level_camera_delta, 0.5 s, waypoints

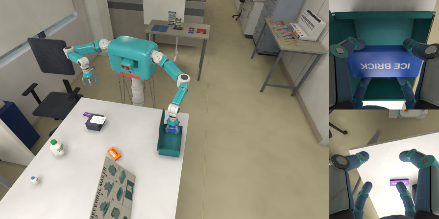R -646 1015 1330, 0 100 2, 38 2 -92, 67, tips 0 -40 123, 40 0 123, 0 40 123, -40 0 123. L 84 1101 882, 0 100 0, 81 0 59, 76, tips 0 47 123, 46 0 123, 0 -42 123, -42 0 123. Base. Camera 2097, 2 71 70, 100 -2 0

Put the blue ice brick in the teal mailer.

R500500500500500500501t500500500i500500500m500501500r500500500 L497536499500500500486t500485497i476501496m503524494r523501495 B500500500
